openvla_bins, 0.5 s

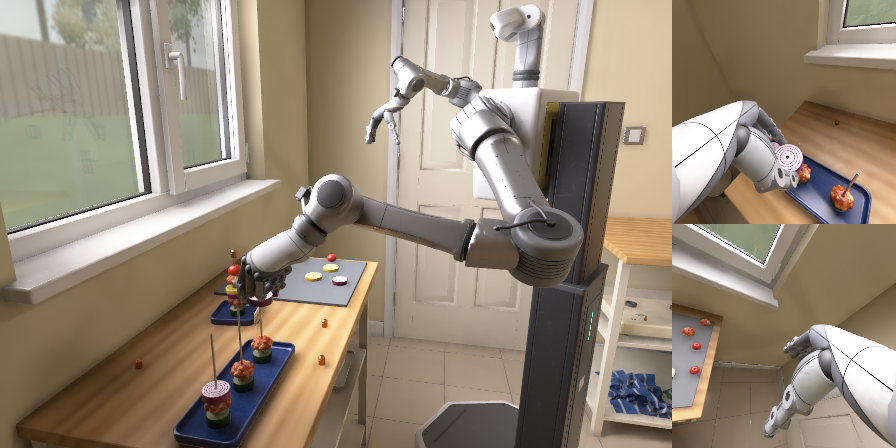R 165 -298 1541, 1 97 26, -73 -17 67, 104, tips 9 -10 133, 25 112 135, 7 113 135, -11 113 131. L -143 130 794, -26 79 55, 77 -17 61, 28, tips 13 -18 134, 17 -75 135, 7 -48 70, -11 -46 61. Base. Camera 536, -1 -97 -26

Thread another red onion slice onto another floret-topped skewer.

128 128 128 128 128 128 255 128 128 128 128 128 128 128 128 128 128 128 128 97 130 132 128 128 128 32 127 130 129 127 125 129 128 129 130 128 128 128 128 128 128
